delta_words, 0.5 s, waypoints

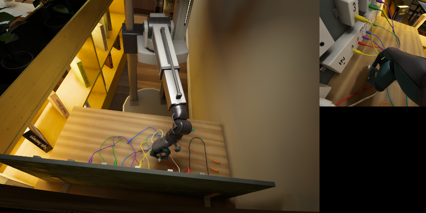R 81 824 260, 15 90 -41, -97 22 12, 0, tips 18 37 104, 20 58 104, 7 32 70, -8 29 64, -17 31 56. Base. Camera 899, 8 81 58, 100 -9 0

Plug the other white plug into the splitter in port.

R right 6 down 24 near 38 ccw 3 tipright 1 open 1t502511492i501490495m500500500r499501499l500500501 B500500500
